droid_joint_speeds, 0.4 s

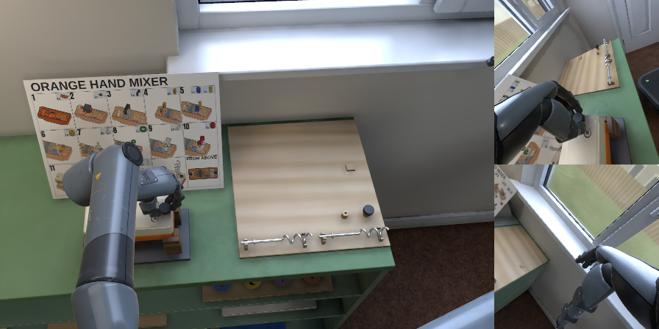R joints 25 90 27 107 -89 104 -157, 421 -330 405, 0 0 -100, 100 0 0, 96, tips 17 -13 122, 29 106 123, 6 107 125, -18 107 121. L joints 99 88 -103 91 145 -63 -71, 557 336 154, 0 0 -100, -23 97 0, 16, tips 17 -31 123, 25 -64 124, 6 -63 124, -13 -42 57. Torso joints 602. Camera 104 381 1011, 48 -24 -84, -41 -91 4

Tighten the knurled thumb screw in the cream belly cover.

[0.00, 0.00, 0.01, 0.00, 0.00, 0.01, 0.00, 0.00, 0.000, 0.000, 0.000, 0.000, 0.000, 0.000, 0.000, 0.000, 0.000, 0.000, 0.000, 0.000, -0.17, -0.73, 0.21, -0.86, -0.05, -1.33, -1.67, 0.98, 0.000, 0.000, 0.000, 0.000, 0.000, 0.000, 0.000, 0.000, 0.000, 0.000, 0.000, 0.000, -0.001]
